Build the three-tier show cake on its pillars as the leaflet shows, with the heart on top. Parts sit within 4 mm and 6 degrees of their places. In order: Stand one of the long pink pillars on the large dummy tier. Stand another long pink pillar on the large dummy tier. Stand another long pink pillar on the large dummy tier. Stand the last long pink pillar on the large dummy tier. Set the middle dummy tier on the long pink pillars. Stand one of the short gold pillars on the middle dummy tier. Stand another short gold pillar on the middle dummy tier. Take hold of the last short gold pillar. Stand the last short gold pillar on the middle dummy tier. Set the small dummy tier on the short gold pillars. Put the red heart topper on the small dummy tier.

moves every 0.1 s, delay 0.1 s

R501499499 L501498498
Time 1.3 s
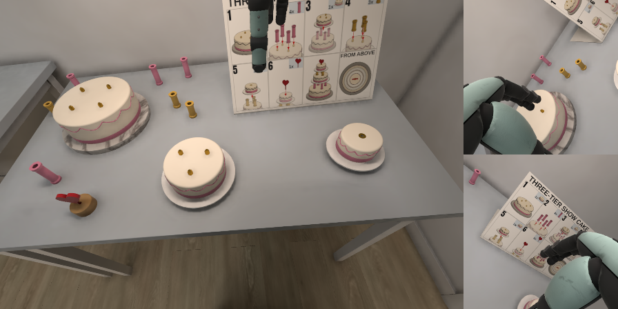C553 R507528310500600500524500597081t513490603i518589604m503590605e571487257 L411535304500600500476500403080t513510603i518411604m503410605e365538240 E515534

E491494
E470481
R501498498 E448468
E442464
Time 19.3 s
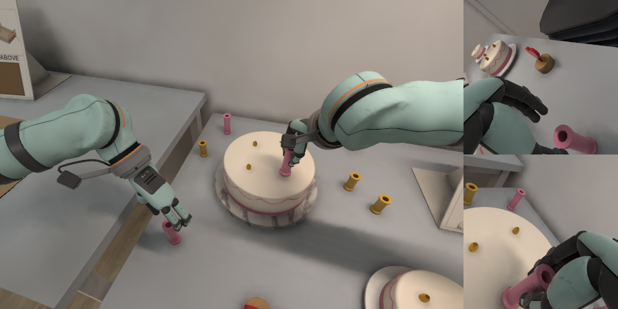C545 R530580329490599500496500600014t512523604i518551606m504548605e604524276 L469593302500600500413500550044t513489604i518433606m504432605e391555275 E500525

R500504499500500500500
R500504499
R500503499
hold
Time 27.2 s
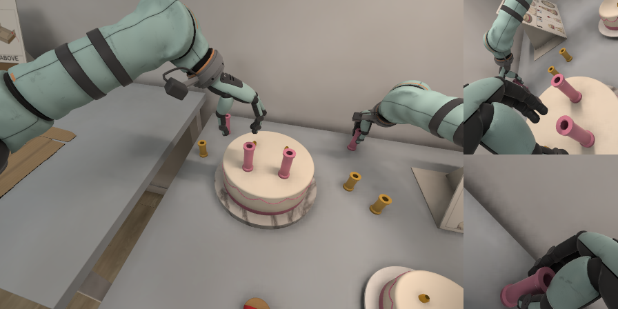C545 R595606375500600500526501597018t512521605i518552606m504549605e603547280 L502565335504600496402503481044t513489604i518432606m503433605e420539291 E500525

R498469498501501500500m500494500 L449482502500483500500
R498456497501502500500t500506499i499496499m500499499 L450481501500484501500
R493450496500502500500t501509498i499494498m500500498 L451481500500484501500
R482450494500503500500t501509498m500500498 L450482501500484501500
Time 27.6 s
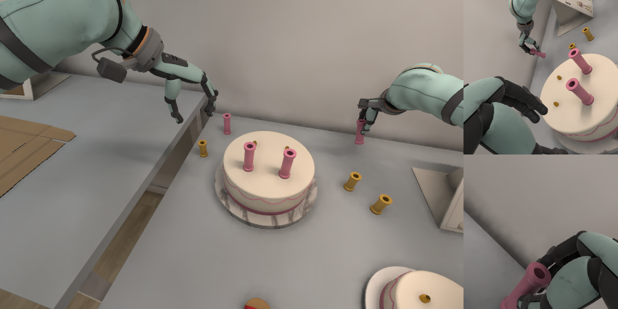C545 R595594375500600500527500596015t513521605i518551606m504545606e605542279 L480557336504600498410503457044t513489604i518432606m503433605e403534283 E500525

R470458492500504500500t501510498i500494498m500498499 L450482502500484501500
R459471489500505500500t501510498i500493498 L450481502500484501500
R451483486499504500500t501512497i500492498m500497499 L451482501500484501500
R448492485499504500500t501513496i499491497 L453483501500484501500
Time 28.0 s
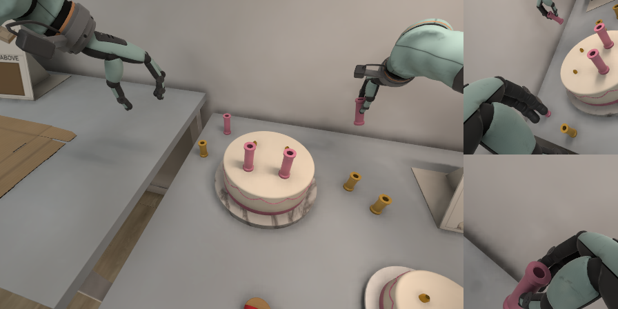C545 R583576372500600501533499594013t513523604i518551605m503546605e603533279 L458549337504600499423502436044t513489604i518432606m503433605e391530272 E500525

R448497485500504500500t501514496 L459484501500486501500
R448499485500503500500m500497498 L470487501500490501500
R448499485500503500500 L481492500500493501500
R448499485500503500500 L492496499
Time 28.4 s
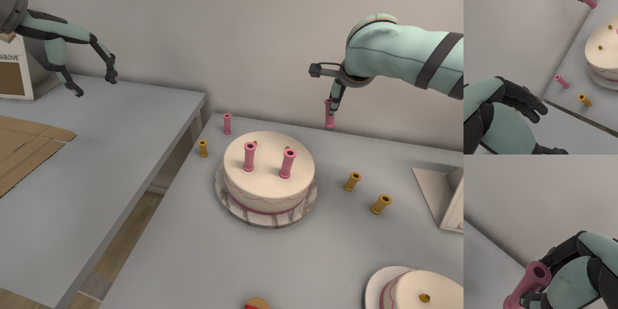C545 R560575366500600500538500592012t512523604i517551605m503546605e596530283 L440543338504600499438502422044t513489604i518432606m503433605e385527264 E500525

R448498485499503500500 L498498499
R448498485499503501500
R449499485500504501500
R450499486500503500500
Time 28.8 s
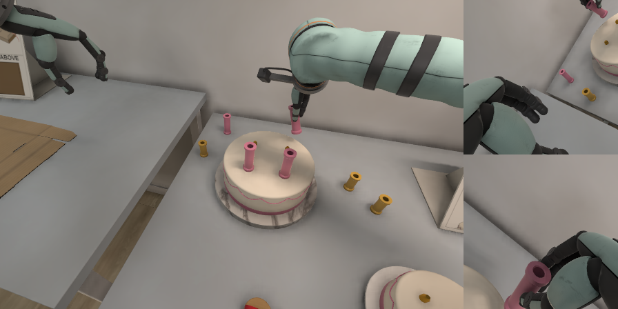C545 R537575360500600500543500590012t512523604i517551605m503546604e583527288 L438543338503600499440501420044t513489604i518432606m503433605e384527263 E500525

R456498487500503500500
R468498489
R480498493500501500500t502512497m501497499
R492498497t502510497i500492497m501498499
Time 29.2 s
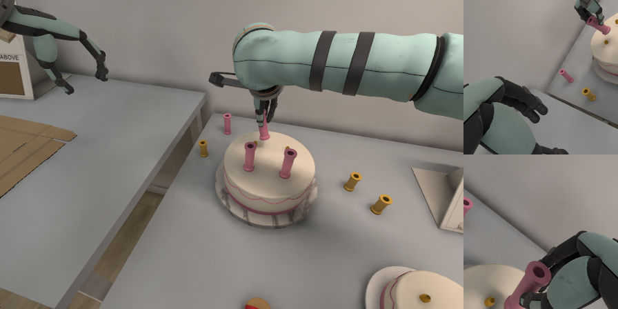C545 R518575355500600500547500588012t512523604i517551605m503546604e570525291 L438543338503600499440501420044t513489604i518432606m503433605e385527263 E500525

R499498498t501509498i500493498
Rm500498499
hold
R502498499502500502500
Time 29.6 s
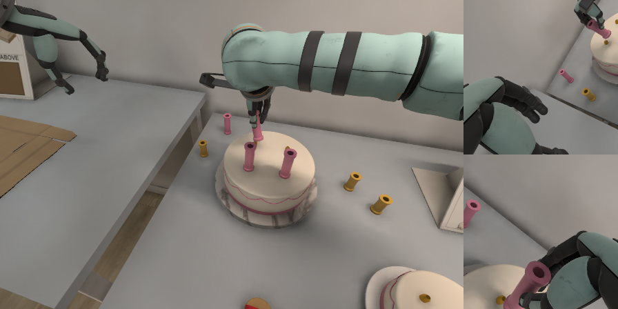C545 R515575354501600500547500588013t512523604i518551606m504546605e567525291 L438543338503600499440501420044t513489604i518432606m503433605e384527263 E500525

R503498498506500506500
R504499497510500509500
R506499496512499510500
R505498495512499511500
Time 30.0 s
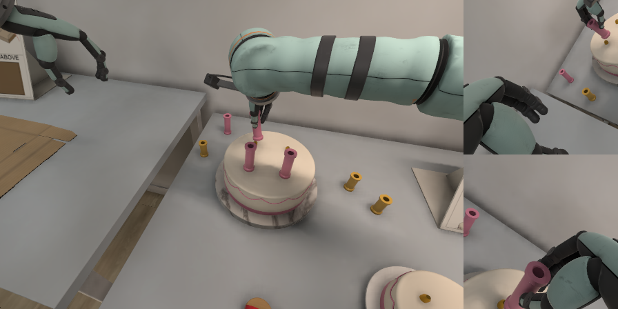C545 R516575354493599509547496588013t512523604i518551606m504546605e573525291 L438543338503600499440501420044t513489604i518432606m503433605e385527263 E500525

R504498496511499510500
R503499497508499507500
L501498499
hold
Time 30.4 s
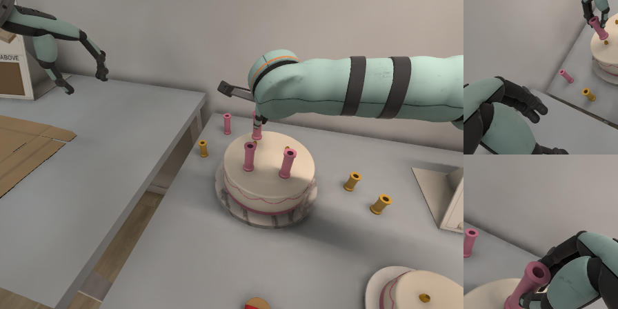C545 R516574353479595524547488587013t512523604i518551606m504546605e582527289 L438543338503600499440501420044t513489604i518432606m503433605e384527263 E500525

hold
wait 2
R501498498
R502497498
hold
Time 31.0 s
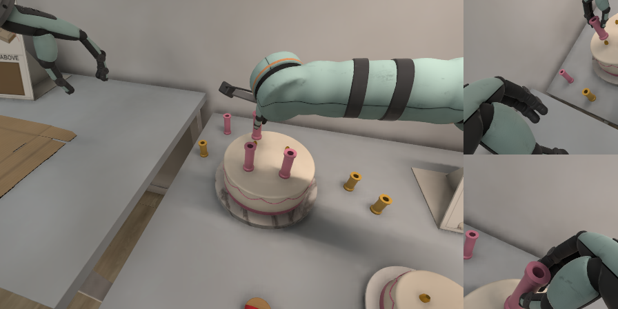C545 R517574353479595524547488587013t512523604i518551606m504546605e582527289 L438543338503600499440501420044t513489604i518432606m503433605e384527263 E500525

hold
hold
R501500499501500501500
R501502499
R501504499500500501500
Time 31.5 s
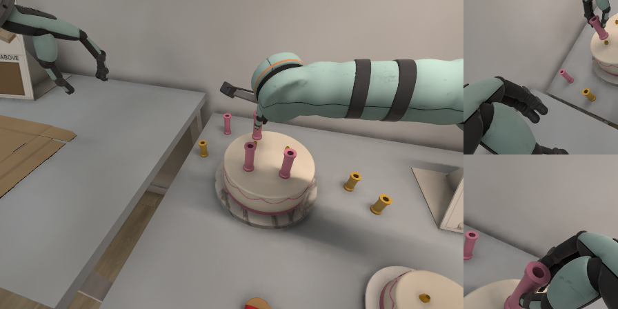C545 R517575353478594525547488587013t512523604i518551606m504546605e583527288 L438543338503600499440501420044t513489604i518432606m503433605e384526263 E500525

R500504499500499501500
R500504500
R500504500501500501500
R501504499
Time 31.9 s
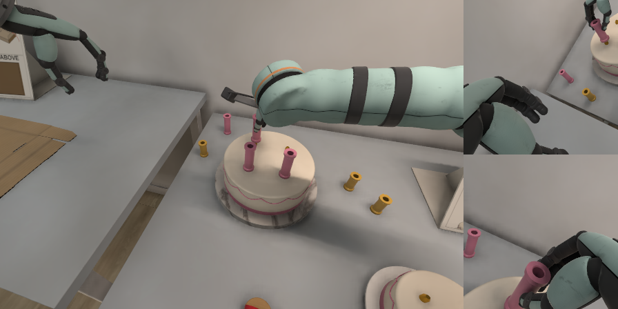C545 R517577353477594525546488588013t512523604i518551606m504546605e583529289 L438543338503600499440501420044t513489604i518432606m503433605e384527263 E500525

R501504498500500501500
R501504499
R501504499
R500504499
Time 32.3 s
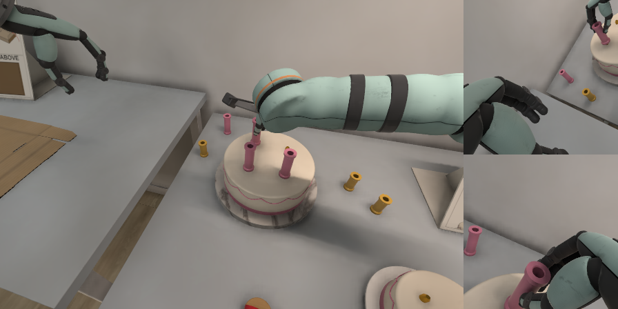C545 R517580353476594525547489588013t512523604i518551606m504546605e584530289 L438543338503600499440501420044t513489604i518432606m503433605e384527263 E500525

R500504499
R501503499
R501501498
hold
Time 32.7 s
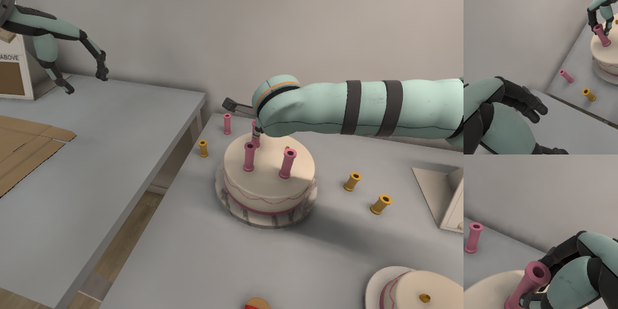C545 R517582353476594525547489588013t512523604i518551606m504546605e583532289 L438543338503600499440501420044t513489604i518432606m503433605e384527263 E500525

R501500499
Rt502511497i500492497
Rt502509498i500494498
Rt500503500i500498500m500499500
R501499499500499500500t500499500i499501500m500501500
Rt500499500i499501500m500502500
R500499499500501500500t500498500i500502500m500502500
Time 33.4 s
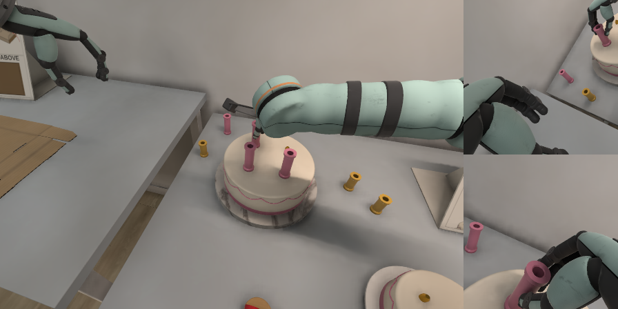C545 R517582353476594525546489588014t512522605i518552606m504546605e584532289 L438543338503600499440501420044t513489604i518432606m503433605e384527264 E500525

R500499499t500498500i500502500m500503500
Rt500495500i500507500m500508501
Rt500490500i500512500m500515501
R501497499t500486500i500515500m500519501
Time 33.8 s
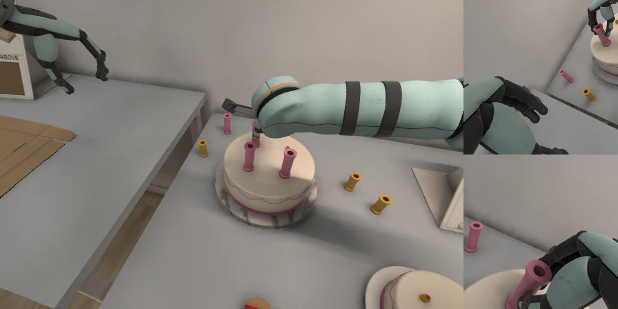C545 R517582353476594525547489588021t512519605i517555606m504551605e583532289 L438543338503600499440501420044t513489604i518432606m503433605e384526263 E500525

R501489499t500483500i500516500m500520500
R501481499t501483500i500517499m500517500
R501473499t501483498i500517499m500518499
R501468499m500513499
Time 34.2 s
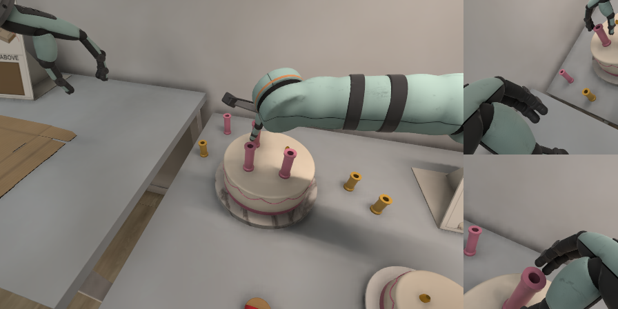C545 R517578353476594525547489588061t512501605i518575606m503574606e583530289 L438543338503600499440501420044t513489604i518432606m503433605e384526263 E500525

R501472499t500495499i500506499
R500480499t500499500
R500489499i500501500
hold
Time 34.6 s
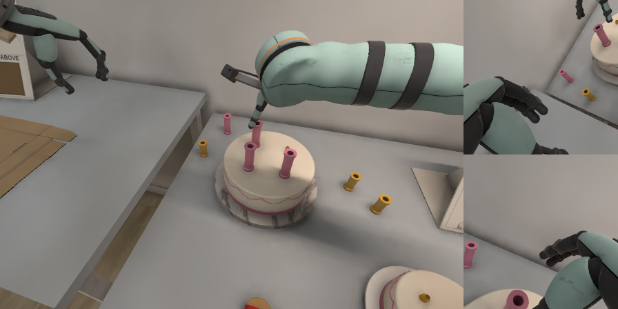C545 R517567354476594525547489588081t513491603i518587605m503587605e583525288 L438543338503600500440501420044t513489604i518432606m503433605e384527264 E500525

hold
hold
R501498498 L501497498
R501491497501500500500e500501500 L501490497501500500500e502499502
R501480497e500499498 L501481496e504494503
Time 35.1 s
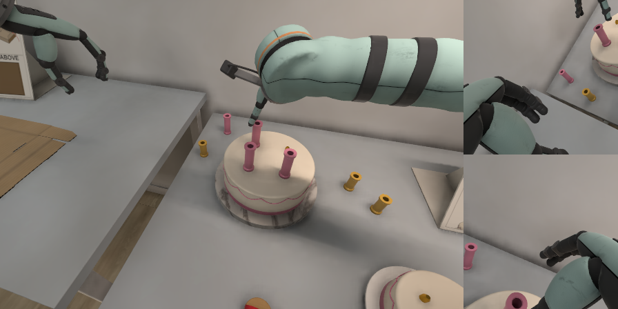C545 R516566353476594525547489588081t513491604i518587605m503587605e583524287 L438543338503600499440501420044t513489604i518432606m503433605e384526263 E500525

R501473497501500500500e498494496 L501474496501500500500e506488503
R501472497e496492495 L501472497e507484502
R501477498e495493496 L501477498e508483502
R501483500e495494496 L501482500e507485502
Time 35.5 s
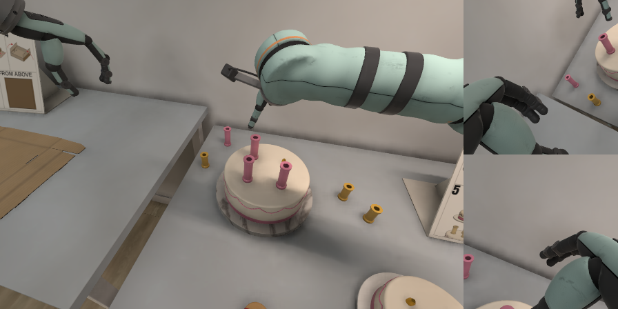C542 R516566358476593526547487588081t513491604i518587605m503587605e583531291 L438542343503600501440503420044t513489604i518432606m503433605e386531269 E500525

R501487501e495497496 L501486502e507488502
R501489501e494499496 L501488502e507488501
R500496500499500500500e494506498 L501495501499500500500e506494502
R501502499e497510500 L501501500
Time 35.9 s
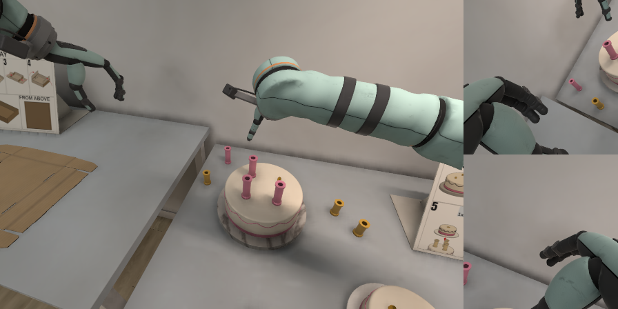C539 R517572366476594526547488588081t513491604i518587605m503587605e581540296 L438548351503600501440502420044t513489604i518432606m503433605e388536276 E500525

R501502500e499508501
hold
hold
hold
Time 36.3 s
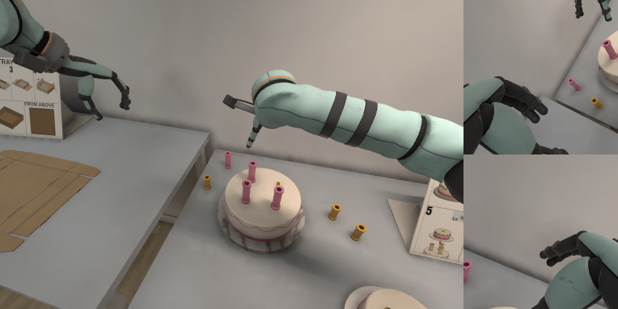C538 R517575368476594525547489588081t513491604i518587605m503587605e581545297 L438551352503600499440502420044t513489604i518432606m503433605e389538277 E500525

B500501496
B499502488
B499504476
L501498499 B499506465
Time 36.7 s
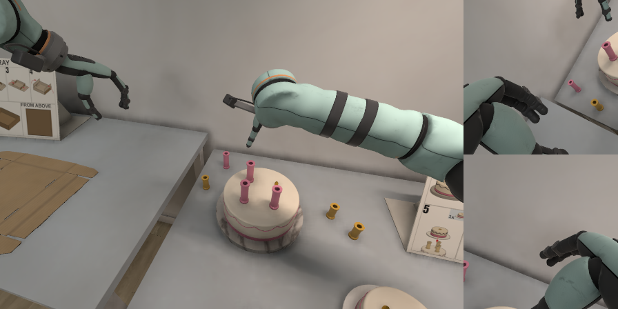C538 R517574368476594525547488588081t513491604i518587605m503587605e581545298 L438550352503600500440502420044t513489604i518432606m503433605e389538277 E500525

B499508455
B499509446
B498510439
B498511433
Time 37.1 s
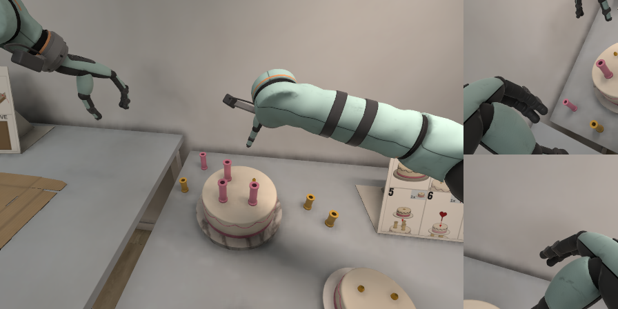C538 R517574368476594525547488588081t513491604i518587605m503587605e581545297 L438550352503600500440502420044t513489604i518432606m503433605e389538277 E500525

B498512427
B498513424
B498513424
B498513424
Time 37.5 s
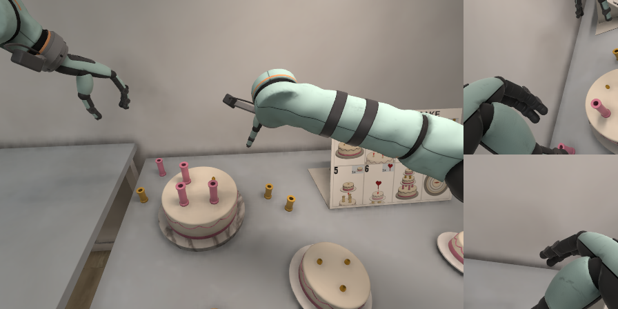C538 R516574368476594525547488588081t513491604i518587605m503587605e581545297 L438550352503600500440502420044t513489604i518432606m503433605e389538277 E500525

B498513426
B498512430
B499511435
B499510442
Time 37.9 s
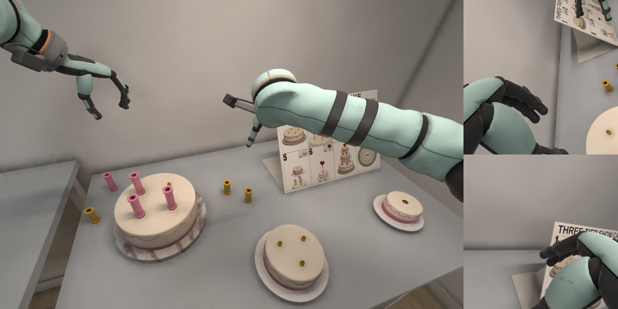C538 R517574368476594525547489588081t513491604i518587605m503587605e581545297 L438550352503600500440502420044t513489604i518432606m503433605e389538277 E500525

B499508451
B499506461
B499505471
B499503481
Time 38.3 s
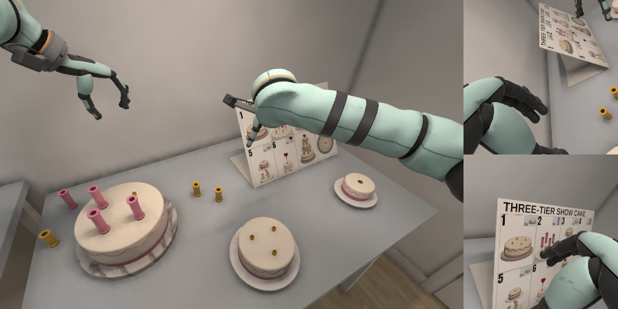C538 R517574368476594525547489588081t513491604i518587605m503587605e581545297 L438550352503600500440502420044t513489604i518432606m503433605e389538277 E500525

hold
hold
hold
hold
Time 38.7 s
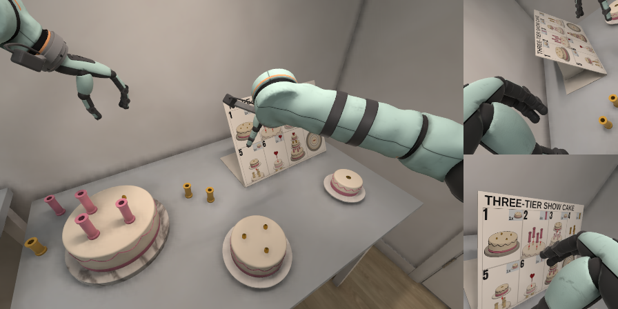C538 R517574368476594525547488588081t513491604i518587605m503587605e581545298 L438550352503600500440502420044t513489604i518432606m503433605e389538277 E500525

hold
hold
R503502494500499500500 L497502499500498500500
R506509487499498501500 L489509499500495500500
R510517479499496501500 L480517499500490501500
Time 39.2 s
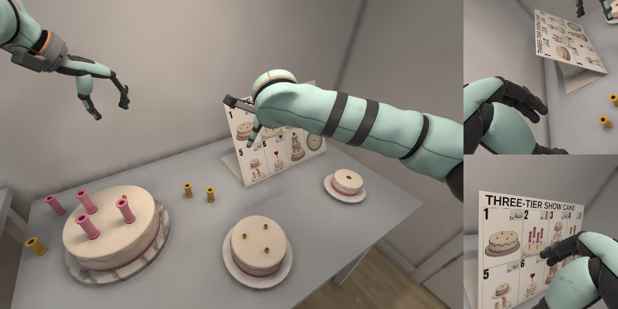C538 R517575367476594525546488588081t513491604i518587605m503587605e582545297 L437551352503600500441502419044t513489604i518432606m503433605e388538277 E500525

R513524470498494501500 L471525500500486501500
R515529464498493501500 L466530500500484500500
R516531463497493501500 L464532500500483500500
R516532463497493501500 L463532500500483501500
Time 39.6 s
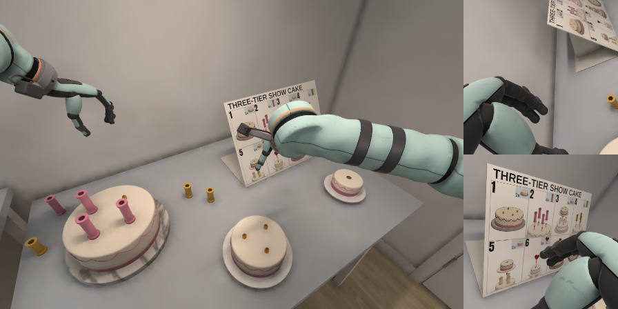C538 R522586355473594521539491591081t513491604i518587605m503587605e593550293 L425562353503600500458501409044t513489604i518432606m503433605e382542270 E500525

R516532462497493501500 L463532500500483501500
R516532462497493501500 L463532500500483501500
R516532463497493501500 L463532500500483501500
R516531464497493501500 L463532500500483501500
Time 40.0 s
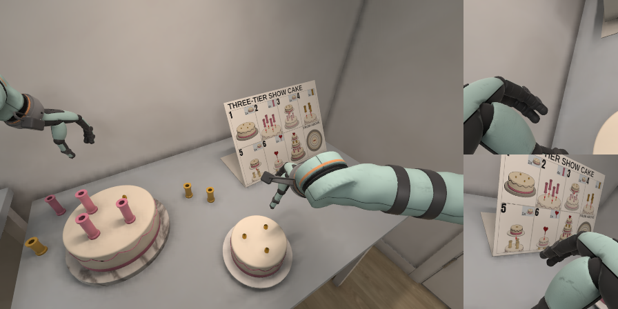C538 R528600339469594515530495595081t513491604i518587605m503587605e606557285 L408577354502600500483501401044t513489604i518432606m503433605e376545262 E500525

R516530465497493501500 L464533501500483501500
R513525470497494501500 L464532501500483501500
R509517478498496501500 L463532501500483501500
R505510487499497500500 L463532500500482501500
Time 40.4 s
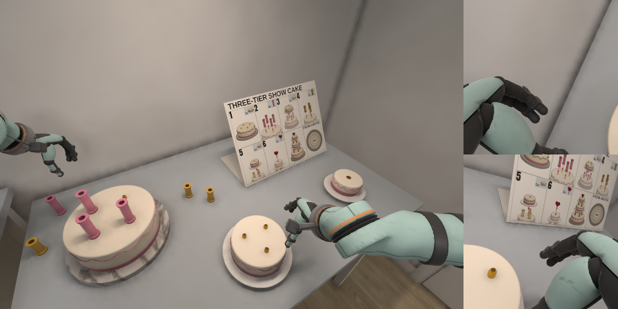C538 R535613324467594508520499598081t513491604i518587605m503587605e616563275 L391593354502600500509500400044t513489604i518432606m503433605e374549259 E500525

R502504494 L463533500500482501500
L464532501500483501500
L465530501500484501500
L471525501500486501500
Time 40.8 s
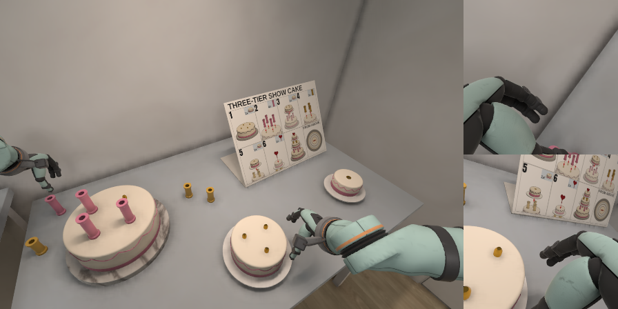C538 R536616321467594506517499599081t513491604i518587605m503587605e618564272 L375608355501600500535500406044t513489604i518432606m503433605e374554259 E500525

L480518500500490501500
R501498499 L489510499500494501500
L496502499
hold
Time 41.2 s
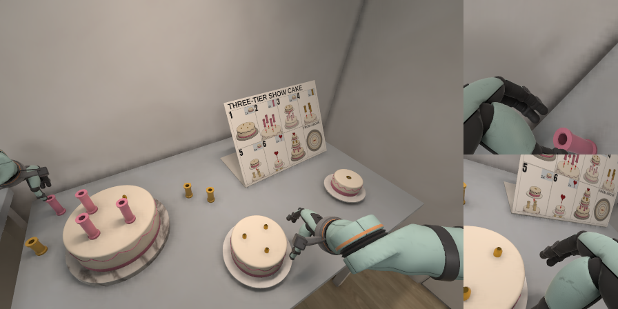C538 R536616321467594506517500599081t513491604i518587605m503587605e618564272 L365617355500600500550500413044t513489604i518432606m503433605e375559261 E500525

hold
L501501499t500494500i500505500m501505500
L501509498
L501516498t500494500i500505500m500505500
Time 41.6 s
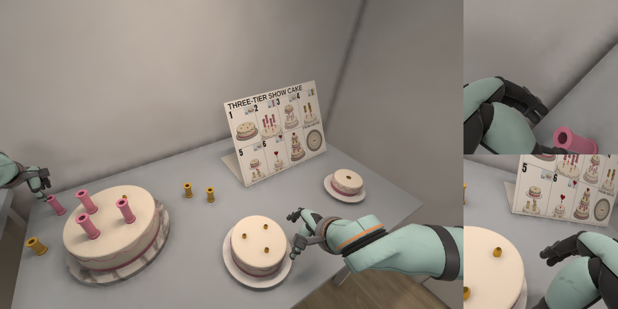C538 R536616321467594506517500599081t513491604i518587605m503587605e618564272 L364618355500600500550500413039t513487605i518435606m503435605e376560261 E500525

L501520499t500496500i500506500m500505500
L501519499t500496500i500506500m500505500
L501515499t500496500i500506500m500505500
L500509498t500496500i500506500m500505500
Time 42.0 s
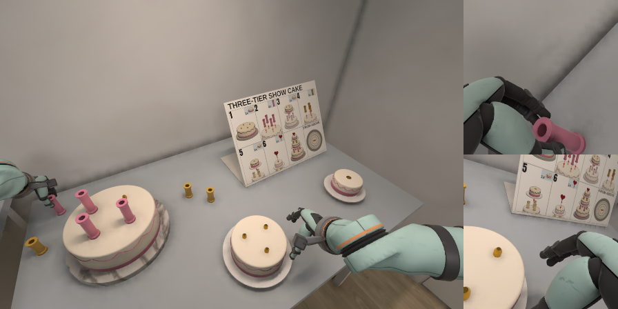C538 R536616321467594506517500599081t513491604i518587605m503587605e618564272 L364627355500600500550500413027t513481605i518442606m504441605e377564262 E500525

Lt500496500i500506500m500505500
L501499499t500495500i500506500m500505500
Lt500495500i500506500m500505500
Lt500501500i500501500m500505500
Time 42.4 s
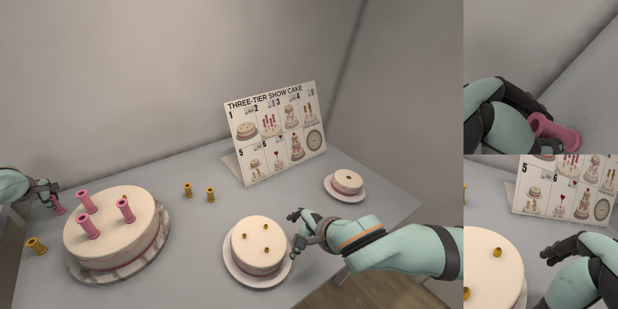C538 R536616321467594506517500599081t513491604i518587605m503587605e618564272 L364629355500600500550500413017t513477605i518448606m504447605e377565263 E500525

Lt500501500i500501499m500505500
Lm500505500
Lm500505500
L501491499t500493498i500505499m500501499
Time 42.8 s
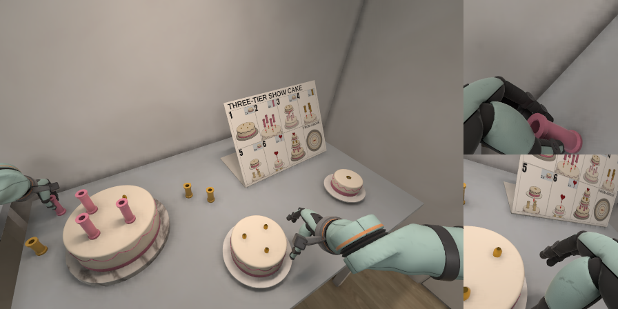C538 R536616321467594506517500599081t513491604i518587605m503587605e618564272 L364629355500600500550500413016t513479605i518449605m503453606e377565263 E500525

L501480499t501488497i500507498m500501498
L502467499501501500500t501485496i499509497m500503497
L503455500500502500500t501488497i499507497m500503498
L509450504500503500500i499507498m500502499
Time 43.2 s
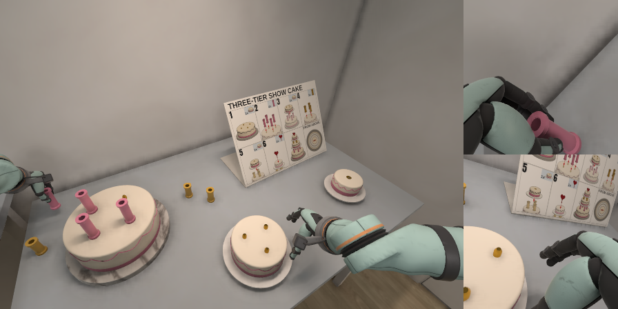C538 R536616321467594506517500599081t513491604i518587605m503587605e618564272 L365619355500600500549500413013t513477604i518450605m503453605e376562261 E500525

L518452510500504500500
L528462516500505500500
L539476522500505500500
L545486524500504500500
